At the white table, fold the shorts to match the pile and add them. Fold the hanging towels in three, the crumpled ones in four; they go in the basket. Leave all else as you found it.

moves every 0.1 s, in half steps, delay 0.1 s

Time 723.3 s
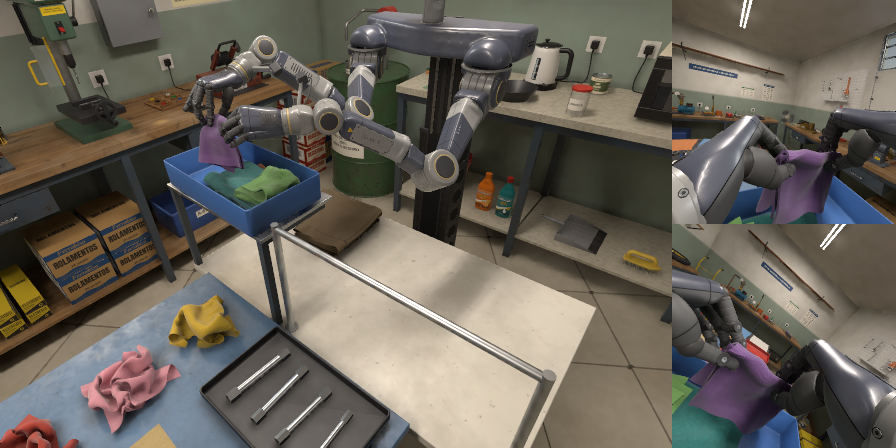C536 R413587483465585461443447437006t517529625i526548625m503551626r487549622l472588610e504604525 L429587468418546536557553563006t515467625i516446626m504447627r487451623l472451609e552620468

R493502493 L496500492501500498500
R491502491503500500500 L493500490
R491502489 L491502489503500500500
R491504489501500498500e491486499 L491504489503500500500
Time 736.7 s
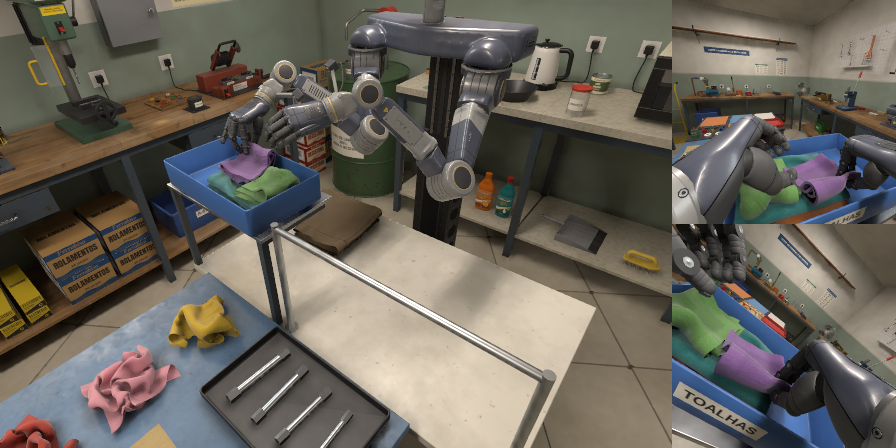C536 R428614498476593473438464431006t516528625i526547625m503551626r487549622l472588610e516621530 L455594474430566528562537569028t515474624i521432625m504431625r488431622l473429609e562626466

Rt501529490i494490496m501494497r500500499
Rt500518495i495500499m501502499r500503499l500492501
Rt499504499i497512501m501512500r500513500l501485501
Rt500498499i499515500m501515500r500514500l501486500
Rt500496500i499516500m500513500l501491498
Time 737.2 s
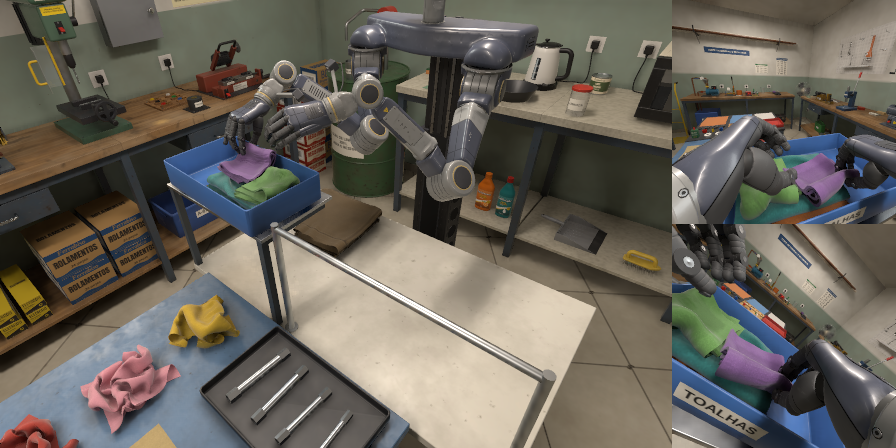C536 R428614498476593473438464431012t515531625i521557626m504559626r487557622l472576612e516621530 L455594474430566528562537569028t515474624i521432625m504431625r488431622l473429609e562626466

Rt500496500i499511499m500506500r500508500l499498499
Ri500503499m500501500l500497499
Rt500500499i500498500r500503500l500498499
Rt500501500m500499500
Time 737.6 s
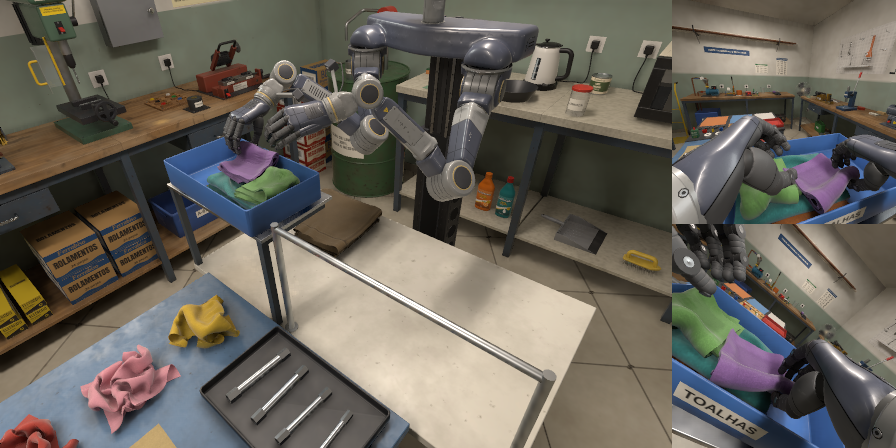C536 R428614498476593473438464431027t515527624i521569625m504567625r487567622l472569610e516621530 L455594474430566528562537569028t515474624i521432625m504431625r488431622l473429609e562626466

Ri500498500
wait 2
R499498504
R497498508
R493498510
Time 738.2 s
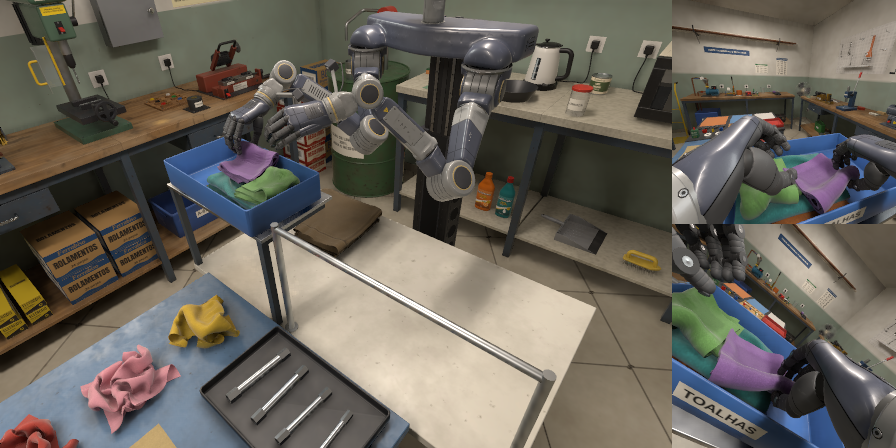C536 R427614498476593473438464431024t515528624i521566625m504567625r487567622l472569609e516621530 L455594474430566528562537569028t515474624i521432625m504431625r488431622l473429609e562626466

R488498513
R485498517
R485496517
R484496518
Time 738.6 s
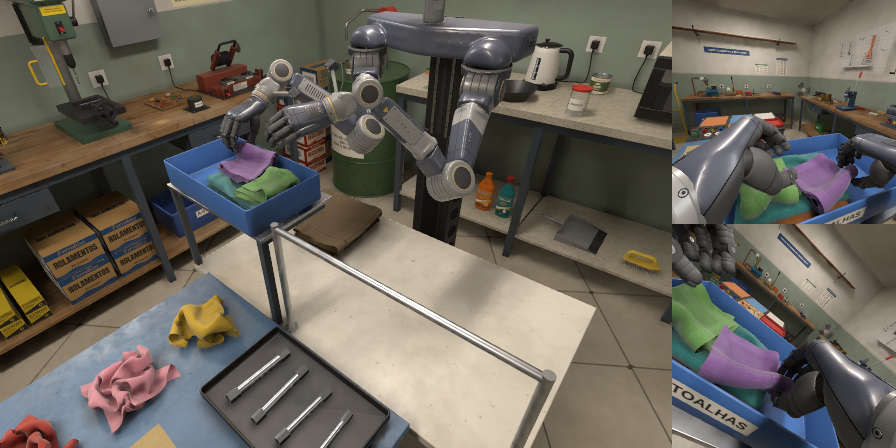C536 R425614501476593473438464431024t515528624i521566625m504567625r487567622l472569609e513620530 L455594474430566528562537569028t515474624i521432625m504431625r488431622l473429609e562626466

R483494520
R484494518e484486495
R488492516
R493490513
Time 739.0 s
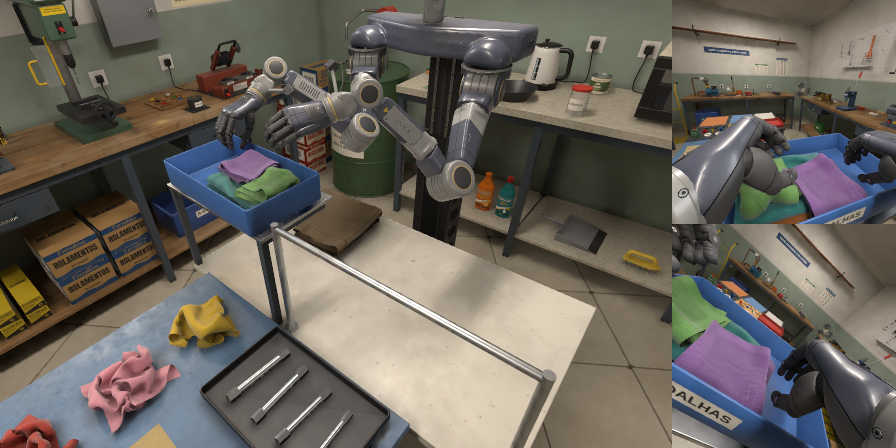C536 R421613504476593473438464431024t515528624i521566625m504567625r487567622l472569609e509618529 L455594474430566528562537569028t515474624i521432625m504431625r488431622l473429609e562626466

R495486511
R496480512
R497476510
R500474510499500502500
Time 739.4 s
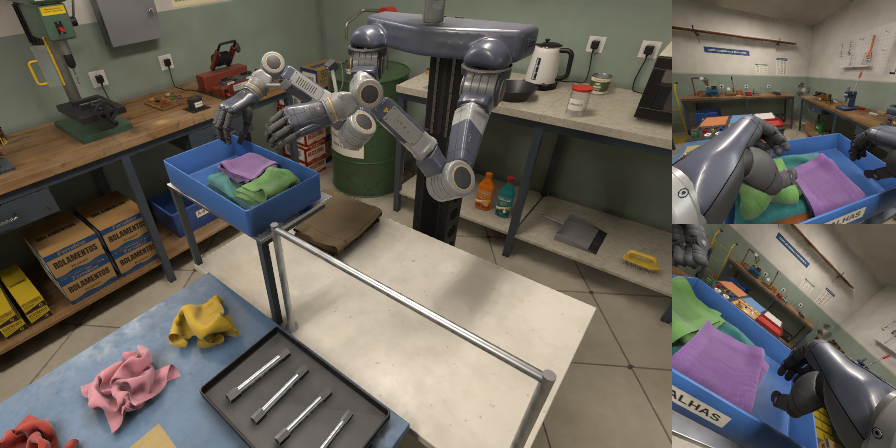C536 R420609507476593473438464431024t515528624i521566625m504567625r487567622l472569609e507616529 L455594474430566528562537569028t515474624i521432625m504431625r488431622l473429609e562626466

R501474508
R504474508499500502500
R505476506497500500500
R505476506
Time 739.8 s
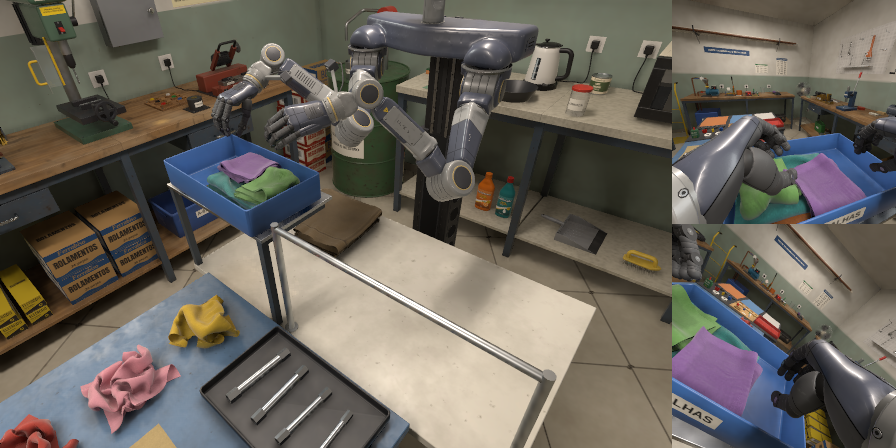C536 R420604508475593472438463431024t515528624i521566625m504567625r487567622l472569609e505613528 L455594474430566528562537569028t515474624i521432625m504431625r488431622l473429609e562626466

R505476506498500503500
R505478506498500503500
R507478507
R507478507496500502500
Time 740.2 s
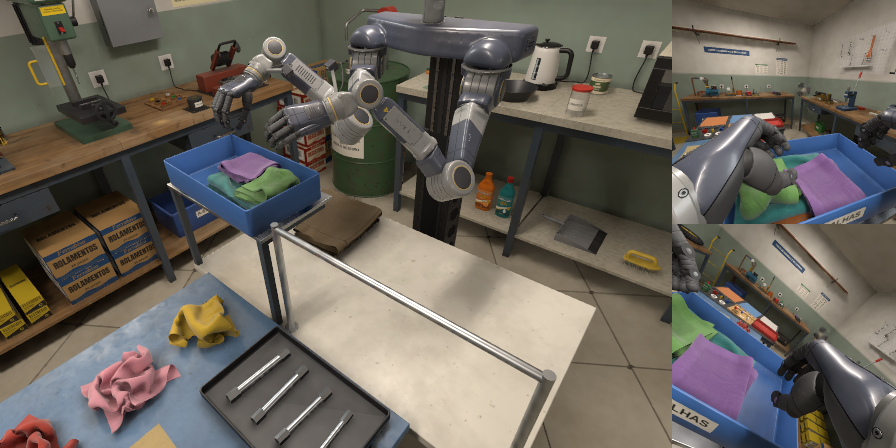C536 R421599509474592471439461432024t515528624i521566625m504567625r487567622l472569609e504611527 L455594474430566528562537569028t515474624i521432625m504431625r488431622l473429609e562626466

R507476507
R508478506498500503500e504486495
R507480507498500503500
R508482506496500502500
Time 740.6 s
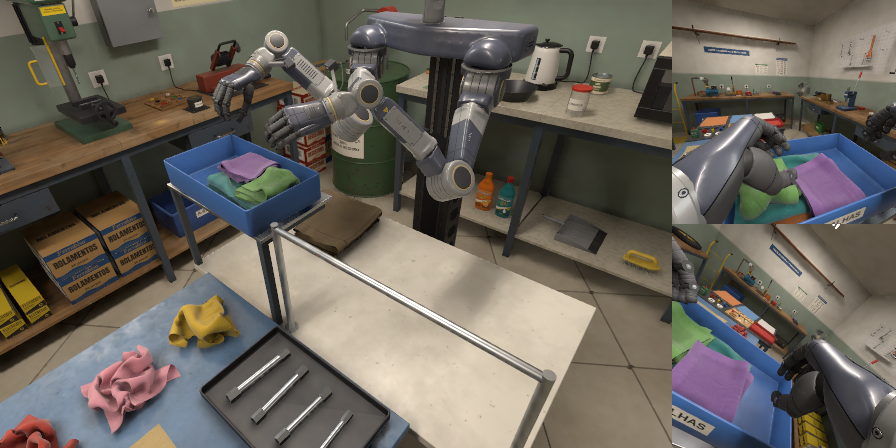C536 R422594510472591469439458433024t515528624i521566625m504567625r487567622l472569609e504608526 L455594474430566528562537569028t515474624i521432625m504431625r488431622l473429609e562626466

R506484505
R505490504499500502500
hold
hold
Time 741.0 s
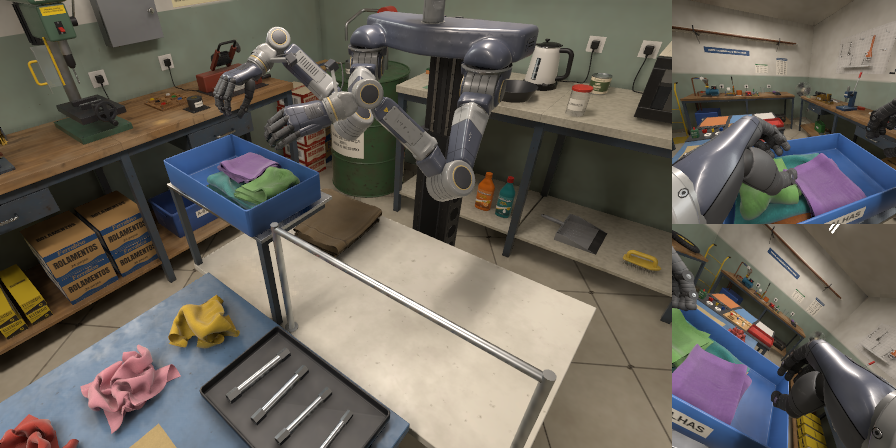C536 R423592511471590468440456433024t515528624i521566625m504567625r487567622l472569609e504607526 L455594474430566528562537569028t515474624i521432625m504431625r488431622l473429609e562626466

hold
R500500500499494502500t500492500i500508500m500508500r500508500l500508500
R498500499498488503500
R495500496496482505500
R494500495497476508500
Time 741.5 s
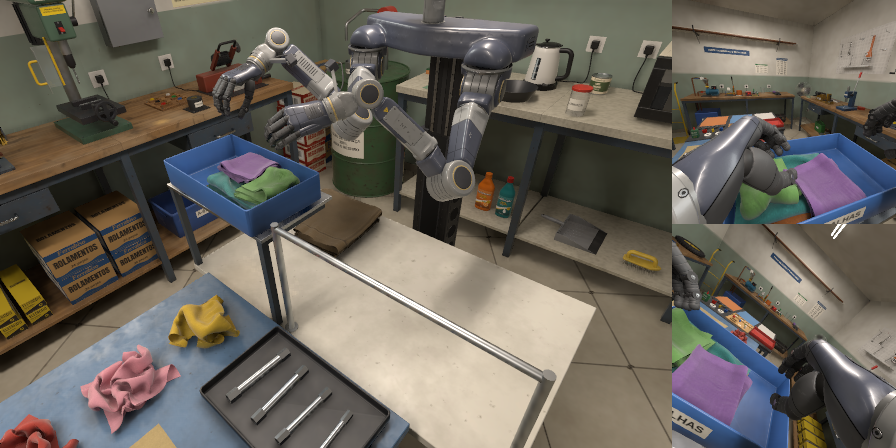C536 R422592510471589466443455431036t515522625i521572625m504573626r487573622l472575609e503607526 L455594474430566528562537569028t515474624i521432625m504431625r488431622l473429609e562626466

R495500494497474508500t500499500
R495502494497472508500
R494502491497470508500
R494502491497470508500
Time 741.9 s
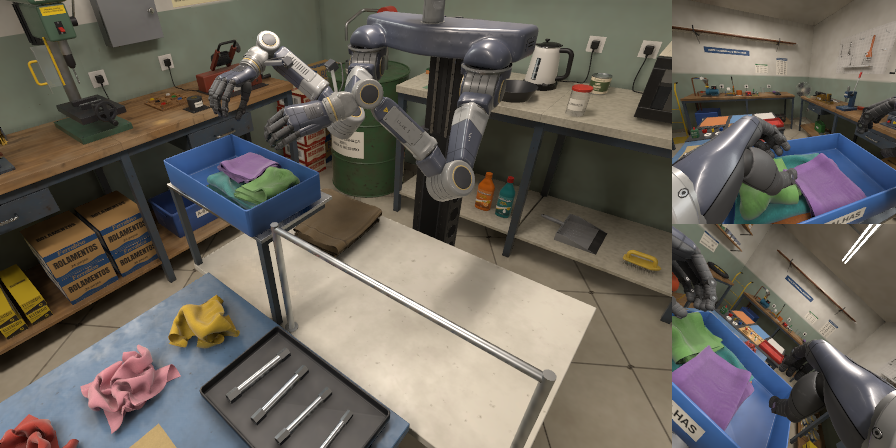C536 R421592508474587458460451423040t515520624i521574625m504575626r487575622l472577609e498606527 L455594474430566528562537569028t515474624i521432625m504431625r488431622l473429609e562626466

R496502492499472509500e473488507
R496504492497472510500e471488509
R495504489497470510500e470492510
R497504488499470509500
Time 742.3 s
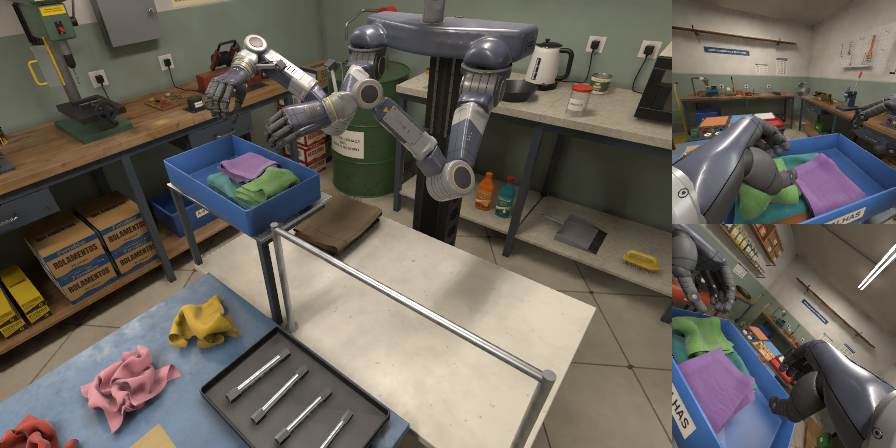C536 R419593505478585452482448417040t515520624i521574625m504575626r487575622l472577609e491603529 L455594474430566528562537569028t515474624i521432625m504431625r488431622l473429609e562626466

R497506488499472509500
R497506490499472509500
R498506489500472510500
R497504488500472510500
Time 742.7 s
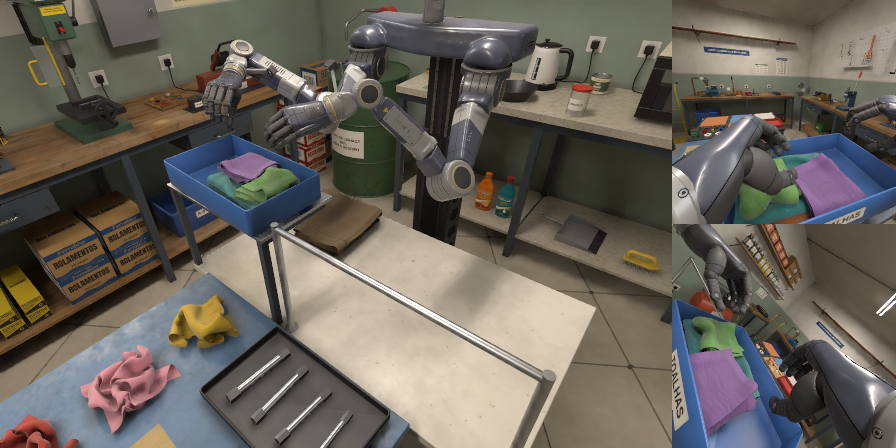C536 R418595502483583447504447416040t515520624i521574625m504575626r487575622l472577609e485602532 L455594474430566528562537569028t515474624i521432625m504431625r488431622l473429609e562626466

R497506488499472509500
R497508488499472509500
R497508488499472512500
R497508488501472513500
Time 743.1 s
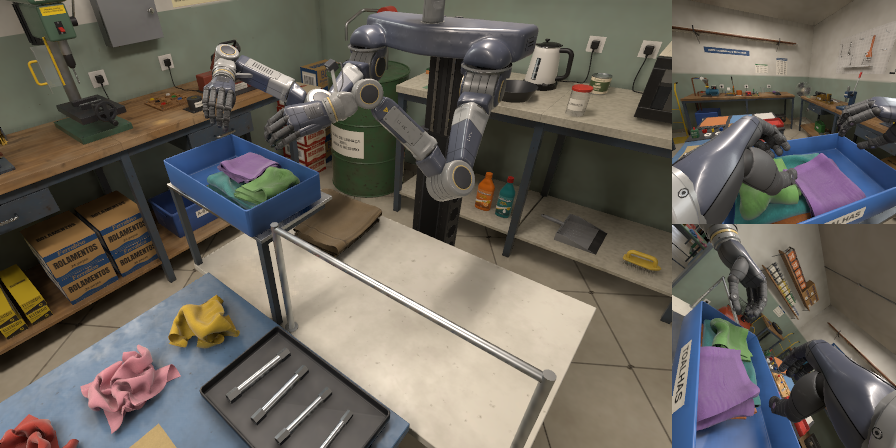C536 R417596499489582443526447419040t515520624i521574625m504575626r487575622l472577609e478601535 L455594474430566528562537569028t515474624i521432625m504431625r488431622l473429609e562626466

R499512487502472511500
R501516486500474510500
R502520484501474513500
R502524484502472514500e477490518
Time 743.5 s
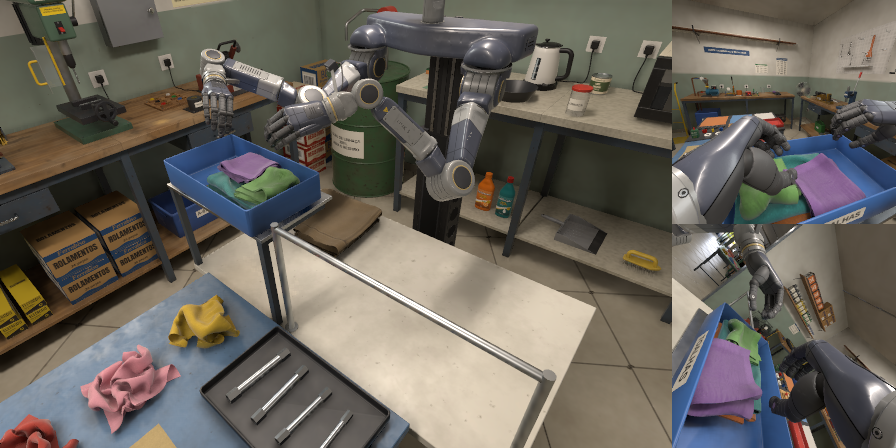C536 R417599495495581442547451427040t515520624i521574625m504575626r487575622l472577609e472599540 L455594474430566528562537569028t515474624i521432625m504431625r488431622l473429609e562626466

R500524483502472514500e473484520
R500524483502474514500e475486521
R502524484501476513500
R502524487502478511500
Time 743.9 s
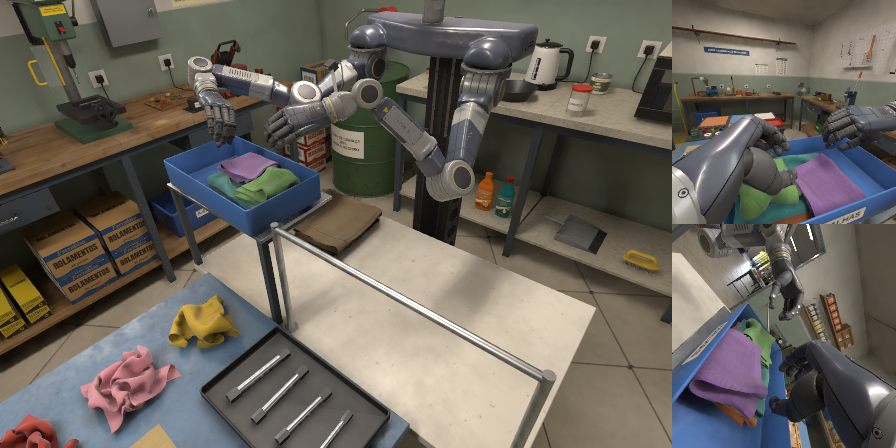C536 R416605491498582443566458438040t515520624i521574625m504575626r487575622l472577609e468597543 L455594474430566528562537569028t515474624i521432625m504431625r488431622l473429609e562626466

R503518490502482511500
R503512492501488508500
R504506498500494503500
R504502501
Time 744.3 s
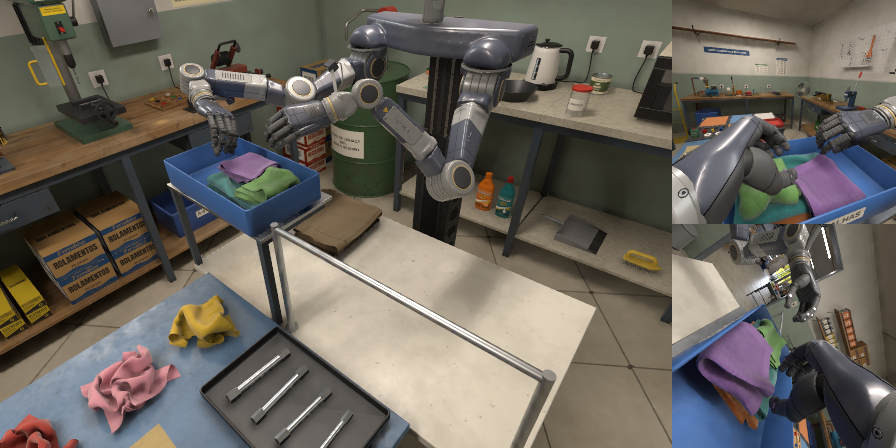C536 R416609489500583444577465447040t515520624i521574625m504575626r487575622l472577609e464595547 L455594474430566528562537569028t515474624i521432625m504431625r488431622l473429609e562626466

hold
hold
R504500501
R506504502
R507508500
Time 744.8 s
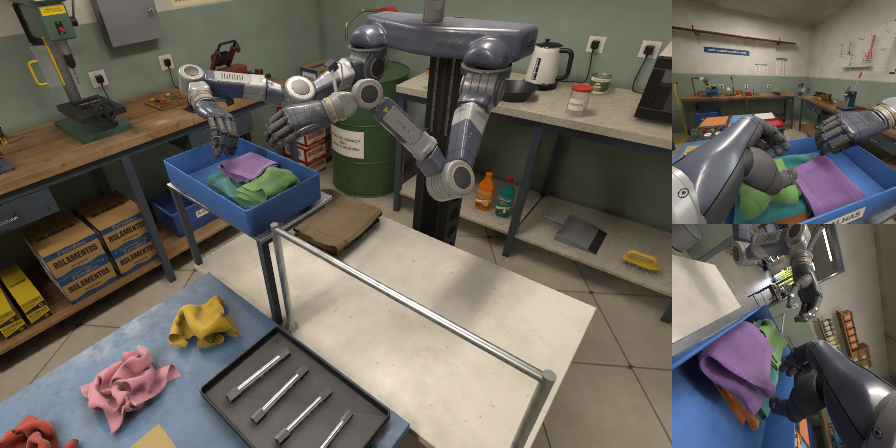C536 R416610488500583444578464448040t515520624i521574625m504575626r487575622l472577609e463594547 L455594474430566528562537569028t515474624i521432625m504431625r488431622l473429609e562626466

R508510499
R508510499
R506508499
R506510499
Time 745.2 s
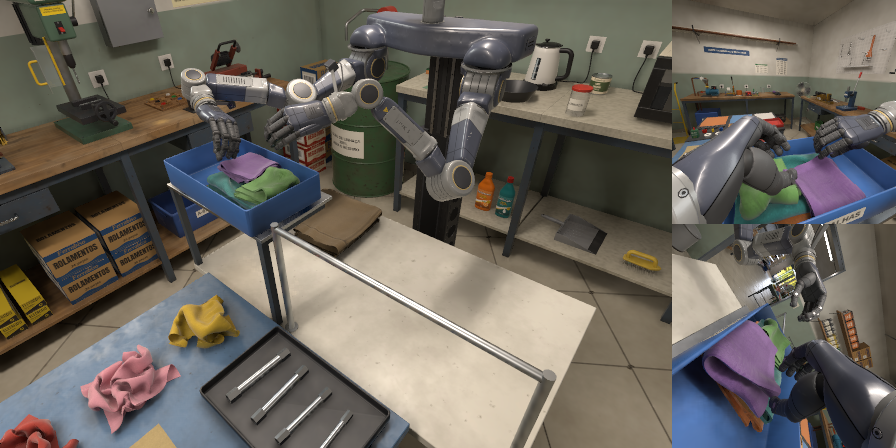C536 R417612488500583444578464448040t515520624i521574625m504575626r487575622l472577609e465596546 L455594474430566528562537569028t515474624i521432625m504431625r488431622l473429609e562626466

R507510500
R506508502
R504504501
hold
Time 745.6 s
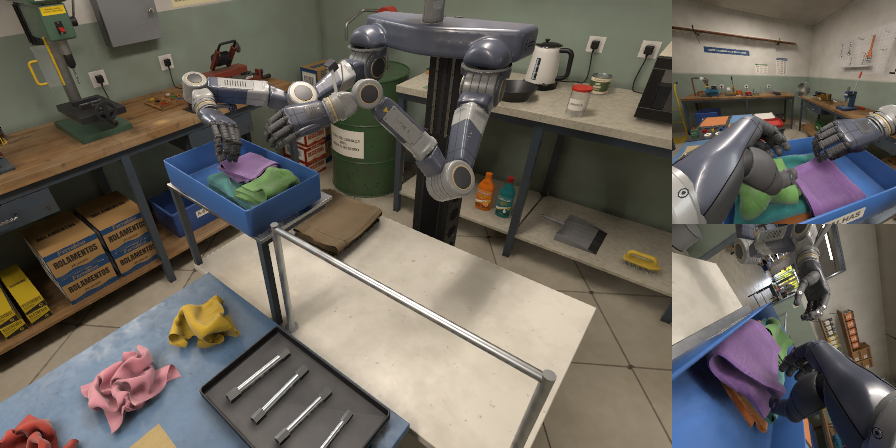C536 R418615488500583444577464448040t515520624i521574625m504575626r487575622l472577609e465598546 L455594474430566528562537569028t515474624i521432625m504431625r488431622l473429609e562626466

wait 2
R504500501t500505500i500495500m500495500r500495500l500494500
R504502501
R504502501t500505500i500495500m500495500r500495500l500495500
R504502501t500504500i500495500m500494500r500495500l500495500
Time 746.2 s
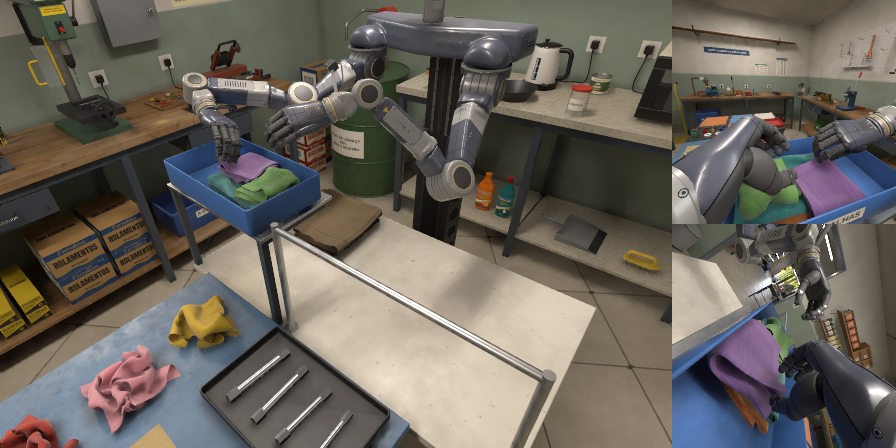C536 R418615487500583444578464448033t515523624i521571625m504571626r487571622l472572609e465598546 L455594474430566528562537569028t515474624i521432625m504431625r488431622l473429609e562626466

R504502501t500504500i500495500m500495500r500495500l500495500
R504502501t500504500i500495500m500494500r500495500l500495500
R506502502t500505500i500495500m500494500r500494500l500495500
R506504502t500505500i500495500m500494500r500494500l500495500
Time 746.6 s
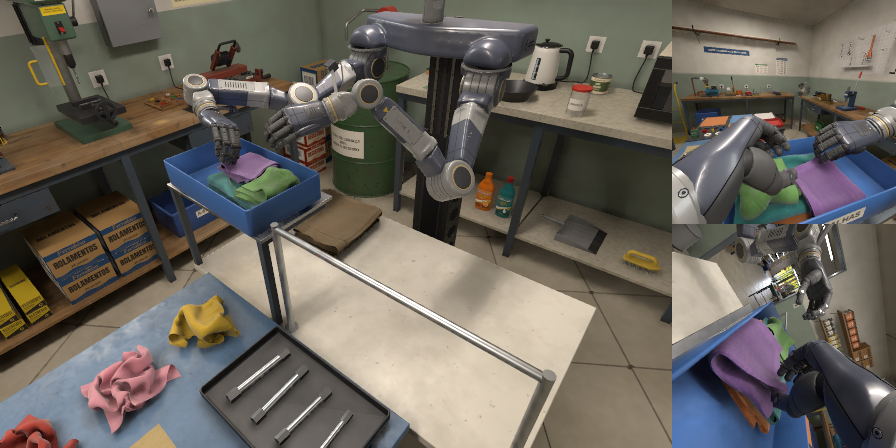C536 R418616487500583444578464448022t515528625i521565625m504564626r487565622l472566609e466599546 L455594474430566528562537569028t515474624i521432625m504431625r488431622l473429609e562626466

R504502501t500505500i500495500m500494500r500494500l501495500
R504502501t500505500i500494500m500494500r500494500l501495500
R504502501t500505500i500494500m500494500r500494500l500495500
R506502499t500505500i500494500m500494500r500494500l500495500
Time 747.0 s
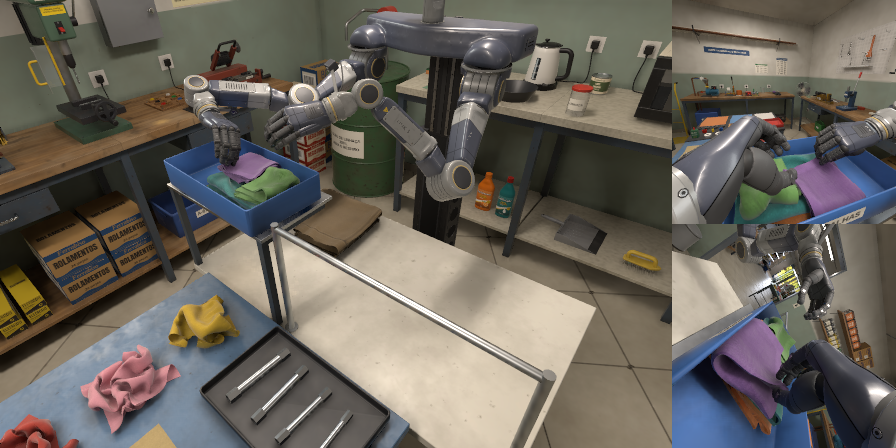C536 R419617487500583444578464448009t515533625i521558626m504557626r487558622l473560609e466600545 L455594474430566528562537569028t515474624i521432625m504431625r488431622l473429609e562626466

R504502501t500506500i500494500m500494500r500494500l500495500
R504502501t500506499i500493499m500493499r500494500l500495500
Rt500508499i500492498r500495500l500495500
Rt500509498i500494498m500496498l500496500
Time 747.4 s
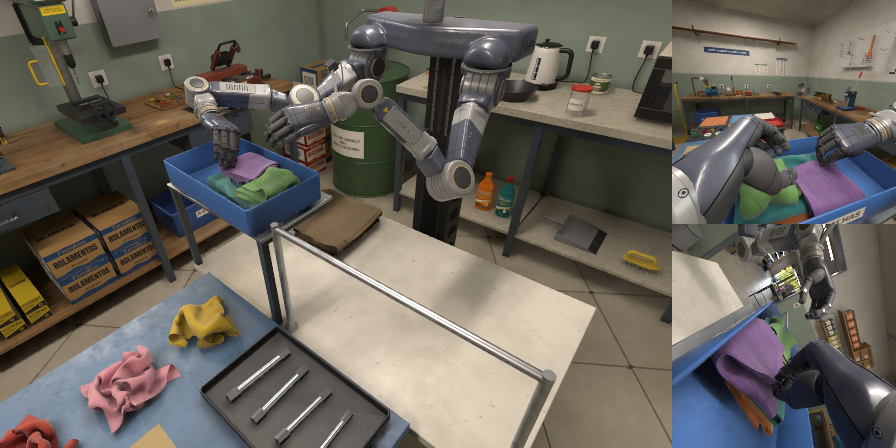C536 R419618487500583444578464448002t515535626i521554627m504551627r487550622l472553609e466600545 L455594474430566528562537569028t515474624i521432625m504431625r488431622l473429609e562626466

Rt501516495i499491497m501495497
Rt501522493i499488496m501493496
hold
Rt501521493
hold
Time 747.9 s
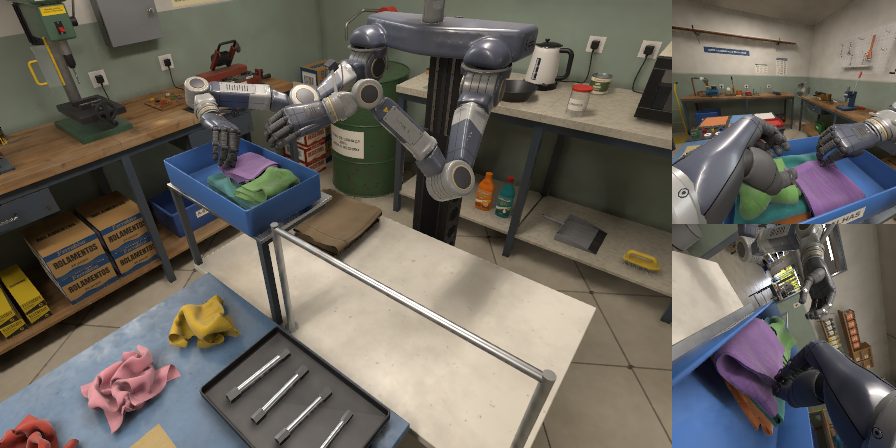C536 R419618487500583444578464448000t516537626i522552626m504550626r487547622l472549609e467600545 L455594474430566528562537569028t515474624i521432625m504431625r488431622l473429609e562626466

hold
R503496502
R503492502
R503488502
R502488504
R504488505
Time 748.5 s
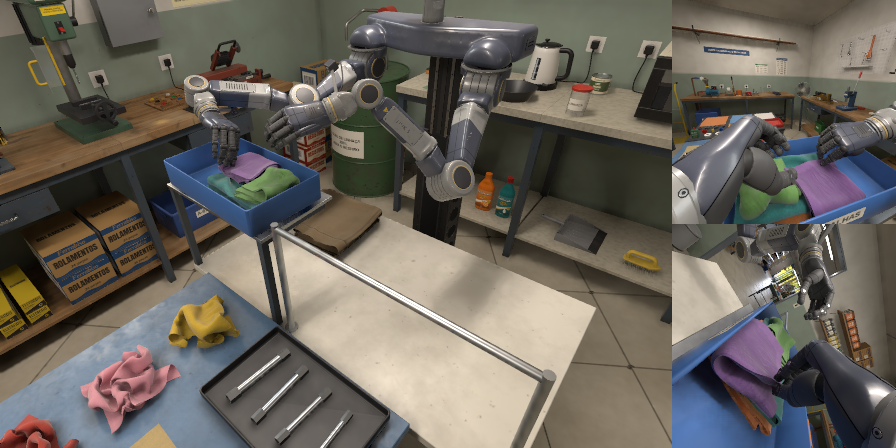C536 R419616487500583444577464448000t516537626i522553626m504549626r487547622l472549609e466600545 L455594474430566528562537569028t515474624i521432625m504431625r488431622l473429609e562626466

R503486507
R503486507
R499488509
R497490510
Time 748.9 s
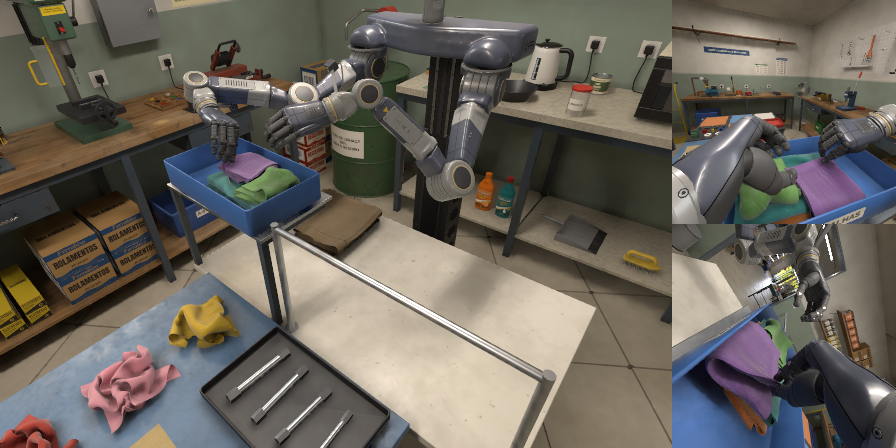C536 R419614488500583444578464448000t516537626i522553626m504549626r487547622l472549609e466598545 L455594474430566528562537569028t515474624i521432625m504431625r488431622l473429609e562626466

R496490512
R495492511
R493496513
R493500513
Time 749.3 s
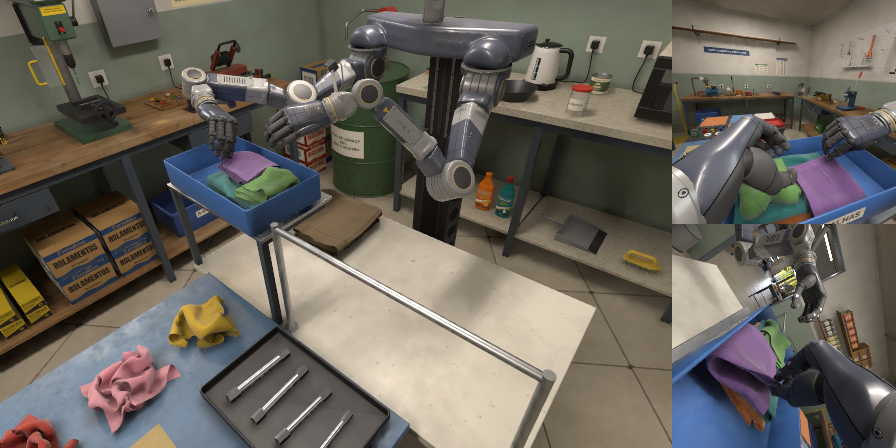C536 R417612490500583444578464448000t517537626i522553626m504549626r487547622l472549609e464597547 L455594474430566528562537569028t515474624i521432625m504431625r488431622l473429609e562626466

R495502511
R496502509
R496504509
R497504508
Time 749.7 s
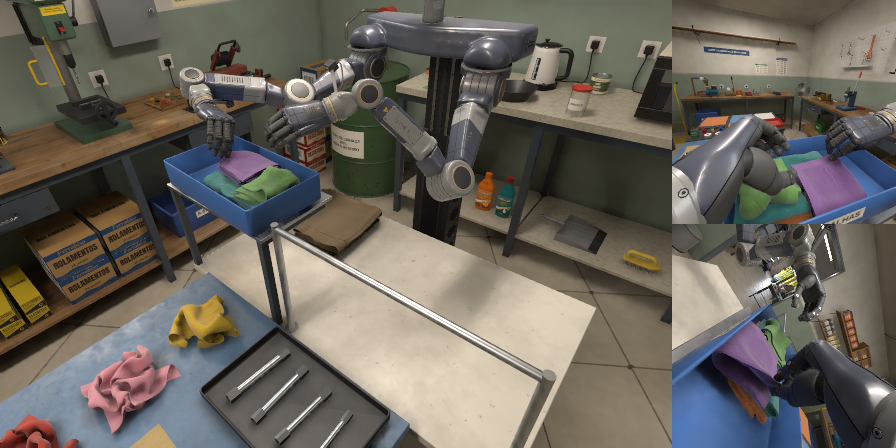C536 R415612492500583444578464448000t517537626i522553626m504549626r487547622l472549609e463597548 L455594474430566528562537569028t515474624i521432625m504431625r488431622l473429609e562626466

R499504504
hold
R503500502
hold
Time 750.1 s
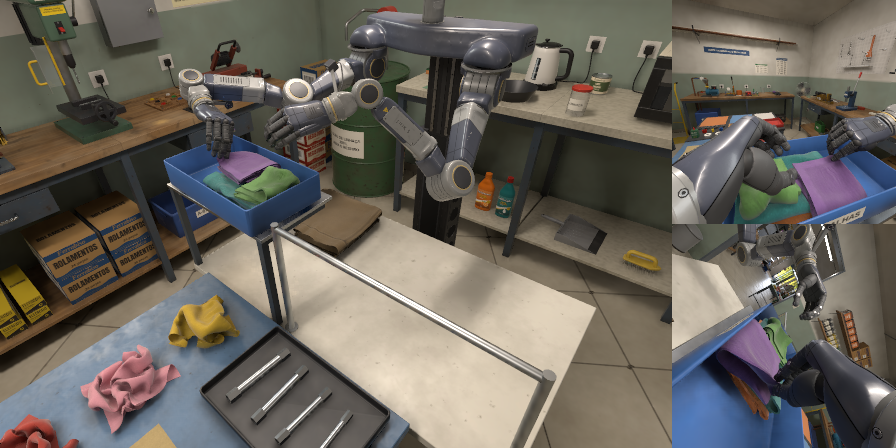C536 R414614493500583444578464448000t517537626i522553626m504549626r487547622l472549609e462597549 L455594474430566528562537569028t515474624i521432625m504431625r488431622l473429609e562626466

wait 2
R504500501
R504504501
R504504501
R504504501
R506504499
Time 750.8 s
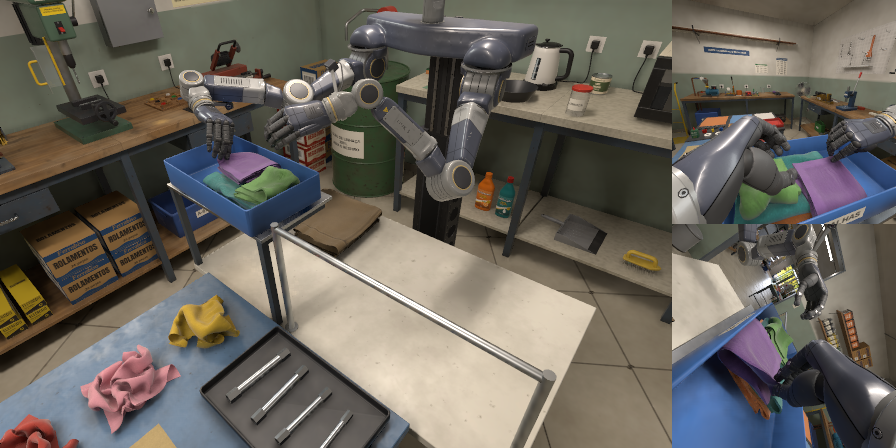C536 R414614492500583444577464448000t517537626i522553626m504549626r487547622l472549609e462597549 L455594474430566528562537569028t515474624i521432625m504431625r488431622l473429609e562626466

R506504499
R504504501
R506504502
hold
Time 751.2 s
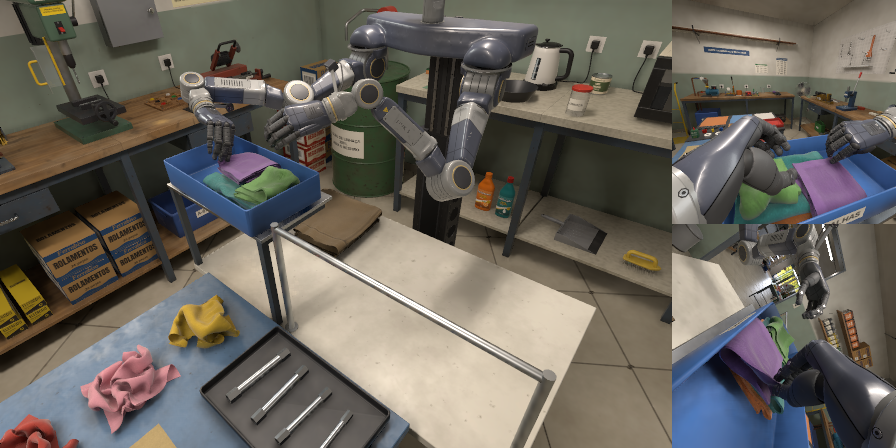C536 R414616492500583444577464448000t517537626i522553626m504549626r487547622l472549609e463598549 L455594474430566528562537569028t515474624i521432625m504431625r488431622l473429609e562626466

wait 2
Rt500517494i498491497m500497498r500502500l500502500
Rt499504497i499502499m500507499r500508500l498508501
Rt499490499i499514501m500515500r500517500l499518501
Rt499486499i499514499m500518500r500518500l500519500
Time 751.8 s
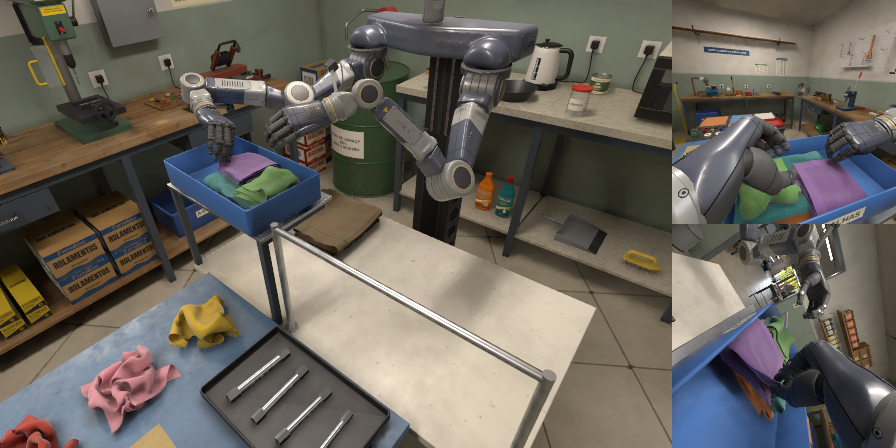C536 R415616492500583444578464448000t516537625i522553626m504550625r487550622l472552609e463599549 L455594474430566528562537569028t515474624i521432625m504431625r488431622l473429609e562626466

Rt500485500i499517499m500514500r501512500
Rt500492500i500510498m500509500r500510500l501508499
Ri500505499
Rl501503500
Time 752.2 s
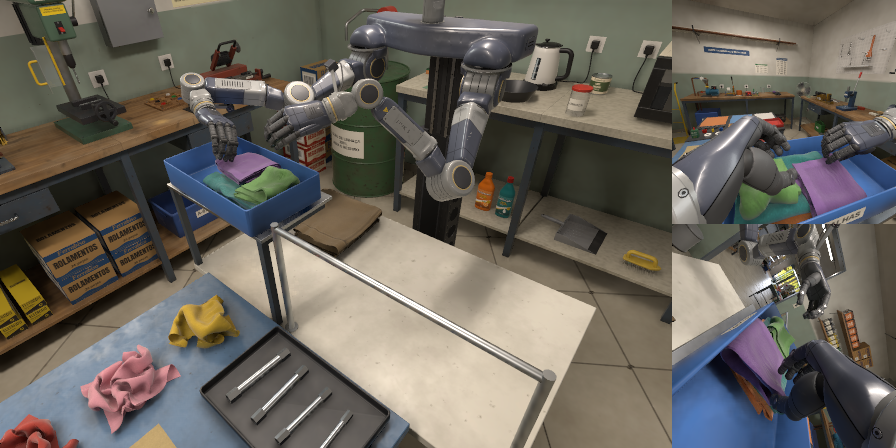C536 R415616492500583444578464448033t515522625i521571626m504569625r488568622l472571609e463599549 L455594474430566528562537569028t515474624i521432625m504431625r488431622l473429609e562626466

Rl501501500
Rt500501500
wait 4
R500498503
R497494508
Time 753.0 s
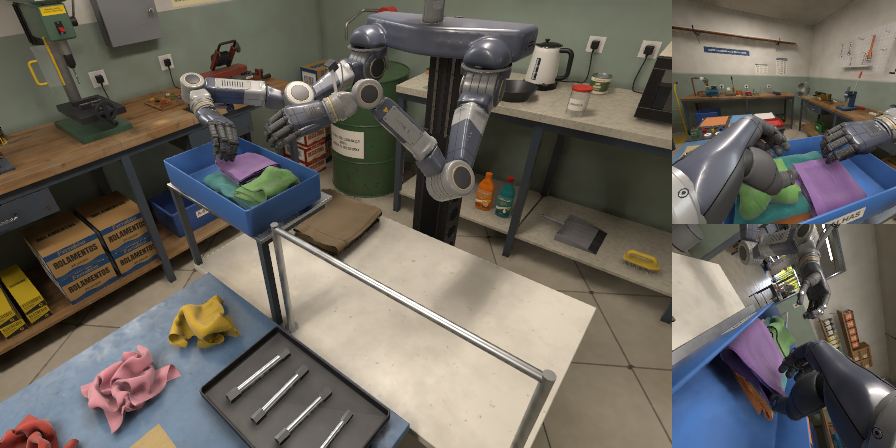C536 R415616492500583444578464448034t515523625i521572625m504571625r487572622l473574609e463599549 L455594474430566528562537569028t515474624i521432625m504431625r488431622l473429609e562626466

R495488511
R495484514
R497478515
R499474514
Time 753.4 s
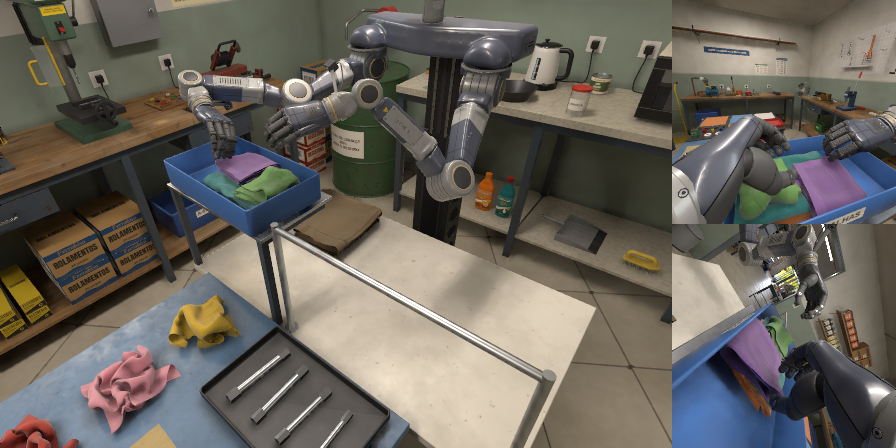C536 R413614494500583444578465448034t515523625i521572625m504571625r487572622l473574609e461597550 L455594474430566528562537569028t515474624i521432625m504431625r488431622l473429609e562626466

R501470513
R503470512
R506472512498504499500
R508472513498510496500
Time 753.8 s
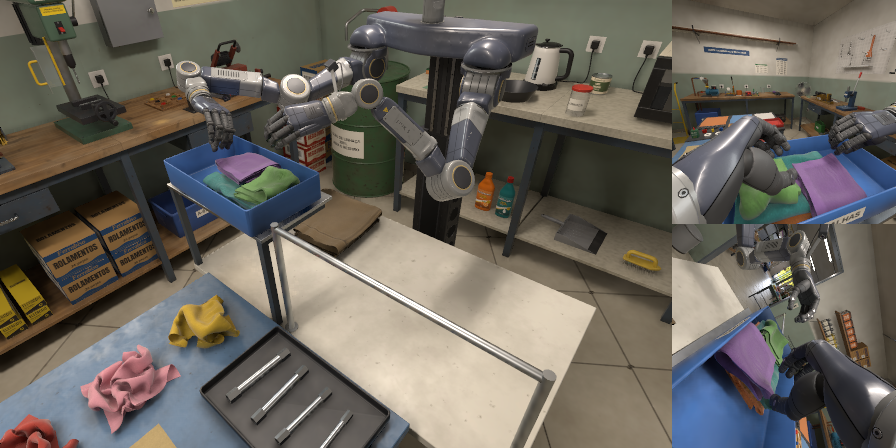C536 R412608496500583444578464448034t515523625i521572625m504571625r487572622l473574609e460594551 L455594474430566528562537569028t515474624i521432625m504431625r488431622l473429609e562626466

R509472514499514494500
R512472514499520492500
R511474515498524489500e520520482
R511474515498528486500e515530489
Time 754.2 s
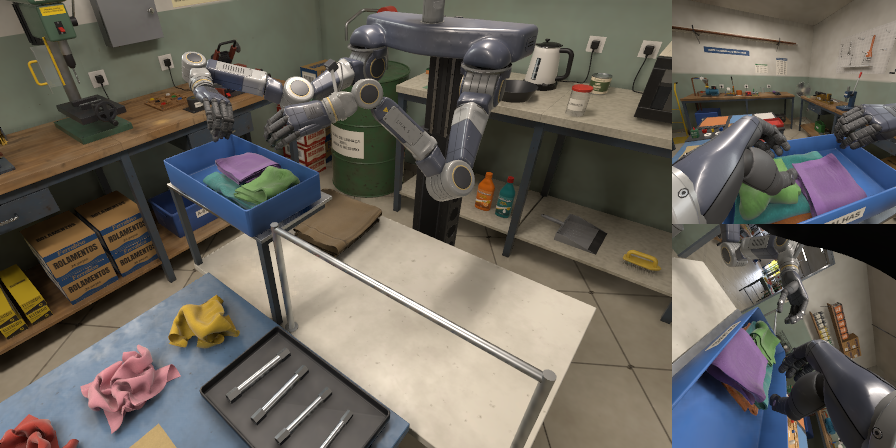C536 R413602499497582443570461440034t515523625i521572625m504571625r487572622l473574609e464596547 L455594474430566528562537569028t515474624i521432625m504431625r488431622l473429609e562626466

R514474515496530485500e519530487
R517476515495530486500
R515480513497526488500
R512484511498522489500
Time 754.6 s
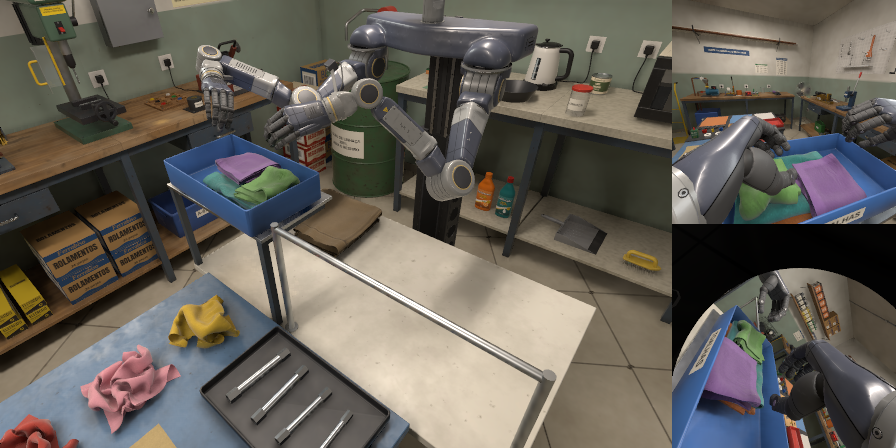C536 R416597502493581442551452428034t515523625i521572625m504571625r487572622l473574609e469602543 L455594474430566528562537569028t515474624i521432625m504431625r488431622l473429609e562626466

R508488506499514492500
R505496504500506497500
hold
hold
